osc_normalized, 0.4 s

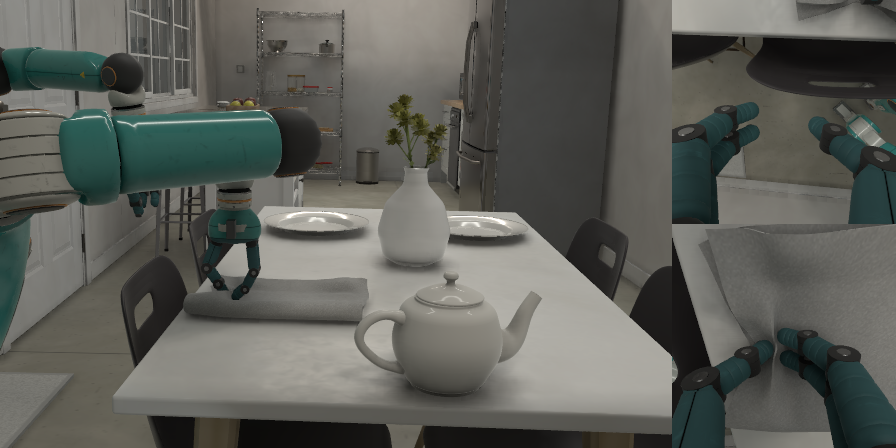R 533 -23 770, 0 0 -100, 69 -72 0, 4, tips 0 -18 145, 12 2 146, -12 3 146. L 472 170 905, 15 0 -99, -73 -68 -11, 45, tips 0 31 146, 12 -31 147, -12 -31 147. Camera -246 -1051 1140, 69 70 -19, 71 -70 2

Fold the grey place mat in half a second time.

[0.013, -0.011, 0.069, 0.000, 0.000, 0.000, 1.00, 0.000, 0.037, -0.016, 0.000, -0.025, -0.013, 0.000, -0.028, -0.017, 0.000, 0.000, 0.000, 0.000, 0.000, 0.000, 0.28, 0.000, 0.000, 0.000, 0.000, 0.000, 0.000, 0.000, 0.000, 0.000]
